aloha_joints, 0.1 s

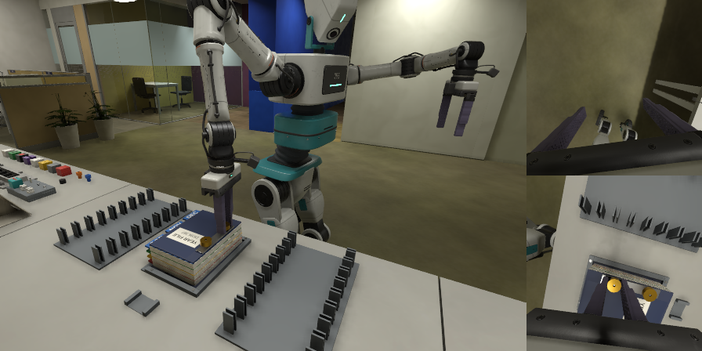R joints 8 129 -82 121 122 -16 135, 106 -553 96, 0 0 -100, 29 -96 0, 29. L joints 100 36 -88 83 -83 99 -103, 520 201 301, 0 0 -100, 49 -87 0, 128. Torso joints 385. Base. Camera 582 -1011 512, -56 74 -38, 79 61 1
[1.754, 0.627, -1.530, 1.453, -1.441, 1.736, -1.793, 1.00, 0.137, 2.255, -1.432, 2.117, 2.135, -0.285, 2.358, 0.22, 0.385, 0.000, 0.000, 0.000]

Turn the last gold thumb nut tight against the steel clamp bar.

[1.754, 0.627, -1.529, 1.453, -1.440, 1.736, -1.792, 1.00, 0.036, 2.263, -1.397, 2.117, 2.316, -0.228, 2.676, 0.16, 0.385, 0.000, 0.000, 0.000]
